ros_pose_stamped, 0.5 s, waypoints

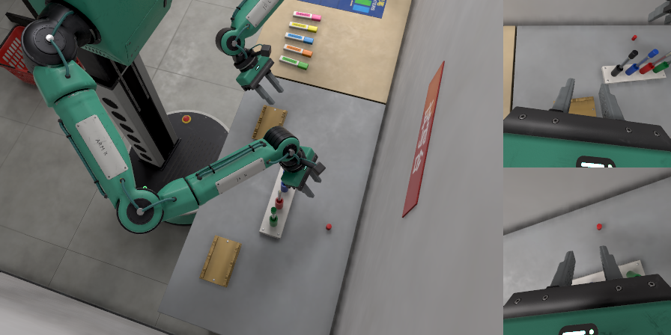R 693 -155 1034, 50 -1 -87, -3 -100 0, 40. L 480 53 1075, 70 -10 -70, -14 -99 0, 40. Base. Camera 758 -579 2142, -21 34 -92, 90 43 -4
right_pose: {position: {x: 0.6929, y: -0.1553, z: 1.0340}, orientation: {x: 0.966, y: -0.013, z: 0.259, w: 0.004}}
right_gripper: {position: 0.0397}
left_pose: {position: {x: 0.4797, y: 0.0533, z: 1.0748}, orientation: {x: 0.921, y: -0.064, z: 0.383, w: 0.027}}
left_gripper: {position: 0.0397}
base: {forward: 0.0000, left: 0.0000, turn_left: 0.000}

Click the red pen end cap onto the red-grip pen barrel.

right_pose: {position: {x: 0.7743, y: -0.1935, z: 0.9055}, orientation: {x: 0.946, y: -0.189, z: 0.256, w: 0.055}}
left_pose: {position: {x: 0.4798, y: 0.0535, z: 1.0748}, orientation: {x: 0.921, y: -0.065, z: 0.383, w: 0.028}}
